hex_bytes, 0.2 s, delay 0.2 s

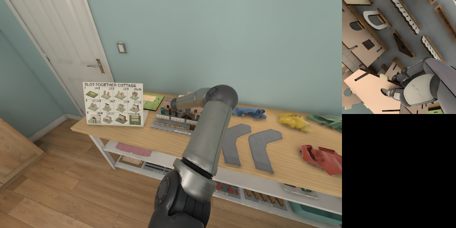R 88 468 660, 28 9 96, -3 100 -8, 0, tips 13 32 104, 20 44 106, 2 43 105, -9 34 50. Base. Head -75 40. Camera 602, 0 64 76, 100 0 0

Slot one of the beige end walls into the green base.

83F75C73E6D592B85AFFF800800800800800800800800800800800800800800800800800
